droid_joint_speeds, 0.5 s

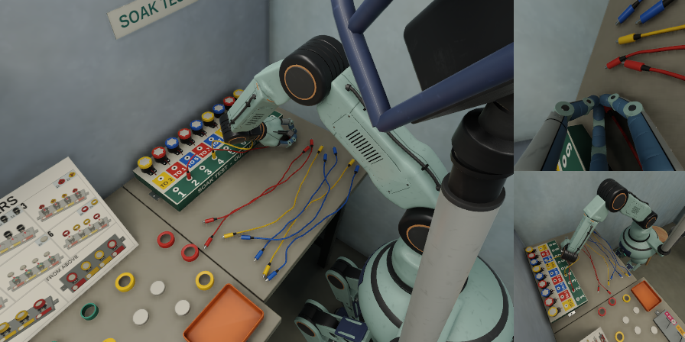R joints -1 39 96 -58 71 -34, 443 -195 22, -22 -81 -55, 16 53 -84, 2, tips 0 -9 147, 9 4 148, -8 4 148. Torso joints 169. Base. Camera -1 489 781, 43 -49 -76, -77 -64 -3

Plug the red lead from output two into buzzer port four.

[0.00, -0.05, 0.02, 0.01, 0.02, -0.03, 1.00, 0.000, 0.002, -0.005, -0.015, -0.008, -0.005, 0.005, -0.003, -0.005, 0.000, 0.000, 0.000, 0.000]
